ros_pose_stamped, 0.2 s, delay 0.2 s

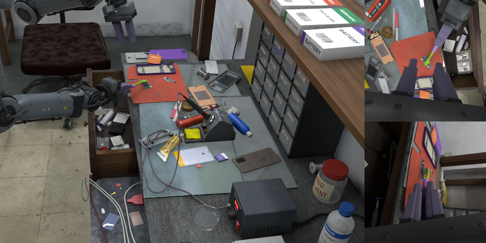R 382 122 48, 64 71 -30, 20 22 95, 10. L 387 135 233, 23 -11 -97, -86 43 -26, 30. Base. Camera 273 -1177 902, 19 77 -61, 98 -19 7
right_pose: {position: {x: 0.3821, y: 0.1219, z: 0.0480}, orientation: {x: 0.289, y: 0.752, z: 0.552, w: 0.215}}
right_gripper: {position: 0.0095}
left_pose: {position: {x: 0.3873, y: 0.1348, z: 0.2326}, orientation: {x: -0.521, y: 0.843, z: -0.110, w: 0.068}}
left_gripper: {position: 0.0295}
base: {forward: 0.0000, left: 0.0000, turn_left: 0.000}

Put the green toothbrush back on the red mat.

right_pose: {position: {x: 0.3828, y: 0.1213, z: 0.0747}, orientation: {x: 0.289, y: 0.752, z: 0.553, w: 0.215}}
right_gripper: {position: 0.0000}
left_pose: {position: {x: 0.3871, y: 0.1342, z: 0.2325}, orientation: {x: -0.522, y: 0.843, z: -0.110, w: 0.068}}
base: {forward: 0.0000, left: 0.0001, turn_left: 0.000}
